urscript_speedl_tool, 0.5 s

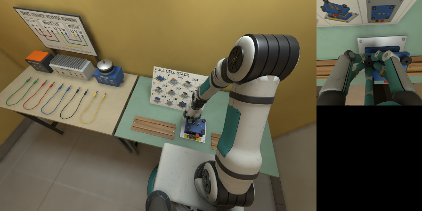R 225 815 392, 0 100 0, 33 0 -94, 24, tips 0 -21 146, 20 -6 145, 12 15 145, -12 16 145, -19 -6 145. Base. Camera 909, 0 86 51, 100 0 0

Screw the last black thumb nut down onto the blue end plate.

speedl(in_tool([0.000, 0.001, -0.004, -0.01, 0.00, -2.00]), a=5)
rq_move(193)
set_thumb([0.000, -0.013, 0.000])
set_index([0.014, -0.005, 0.003])
set_middle([0.008, 0.016, 0.003])
set_ring([-0.009, 0.013, 0.003])
set_little([-0.013, -0.005, 0.002])
set_base([0.000, 0.000, 0.000])
